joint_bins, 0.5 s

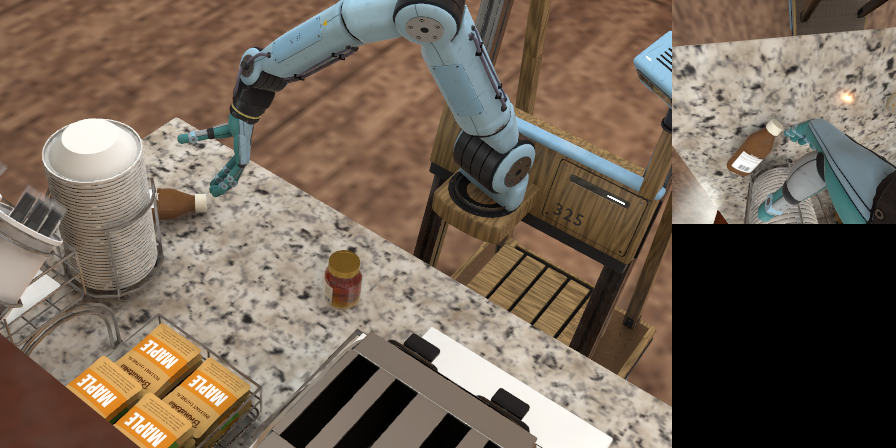R joints 14 24 -52 121 -114 -39 -65, 582 -506 971, 69 -56 -45, -20 46 -87, 96, tips 15 -12 123, 21 106 124, 4 106 125, -12 107 121, -28 101 104. Torso joints 564. Camera 1490 478 2147, -57 -41 -71, -62 78 5

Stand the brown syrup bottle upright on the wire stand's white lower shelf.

137 137 129 117 141 100 188 255 128 128 128 128 128 128 128 128 128 128 128 128 128 128 128 128
